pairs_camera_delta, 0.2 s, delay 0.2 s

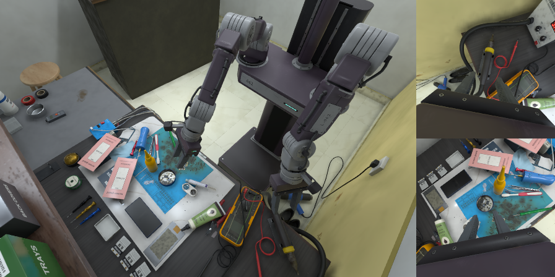R -112 80 786, -36 64 68, -37 -77 52, 40. L 255 233 701, 6 83 56, -98 15 -13, 56. Camera 837, 2 -56 -83

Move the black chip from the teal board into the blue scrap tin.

R: position x=+2 y=-2 z=-2 rotation rx=+0.3 ry=+0.3 rz=+0.0 | L: position x=+0 y=+0 z=+0
